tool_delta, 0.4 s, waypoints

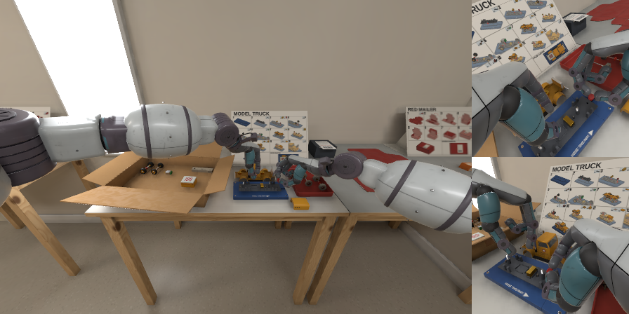R 174 401 551, -62 78 1, -23 -19 95, 0, tips 24 44 133, 27 70 135, 9 55 83. L 80 376 573, 24 96 -12, -42 -1 -91, 10, tips 22 -36 153, 23 -79 155, 9 -54 93. Base. Head 0 28. Camera 468, 0 47 88, 100 0 0

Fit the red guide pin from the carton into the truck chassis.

R487507500499514530500t500503499i500498499m500500499 L500500500500500500499t500500500m500500500 B500500500
